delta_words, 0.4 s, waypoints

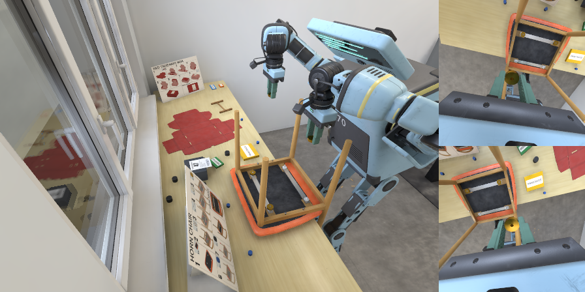R 199 476 950, 0 100 0, -23 0 97, 29. L 280 481 628, 1 100 0, -23 0 97, 29. Base. Camera 945, -4 62 78, 100 6 0

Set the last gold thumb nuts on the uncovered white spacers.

R right 2 down 142 near 2 ccw 20 close 29 L right 3 down 140 away 2 cw 20 close 29 B500500500
